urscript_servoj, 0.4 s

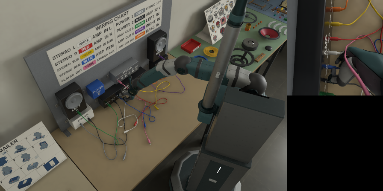R joints -89 82 58 14 151, 65 733 51, -28 83 -49, 39 -37 -85, 10, tips 18 30 106, 18 66 107, 6 44 75. Torso joints 803. Base. Camera -839 200 1326, 59 24 -77, 37 -93 0
servoj([-1.5593, 1.4365, 1.0112, 0.2390, 2.6317])
rq_move(229)
set_thumb([0.018, 0.030, 0.106])
set_index([0.018, 0.066, 0.107])
set_middle([0.006, 0.044, 0.075])
set_torso([0.803])
set_base([0.000, 0.000, 0.0000])

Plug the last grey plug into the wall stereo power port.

servoj([-1.5868, 1.3012, 1.3001, 0.0824, 2.5782])
rq_move(234)
set_thumb([0.018, 0.029, 0.106])
set_index([0.017, 0.064, 0.107])
set_middle([0.006, 0.043, 0.074])
set_base([0.000, 0.000, -0.0001])
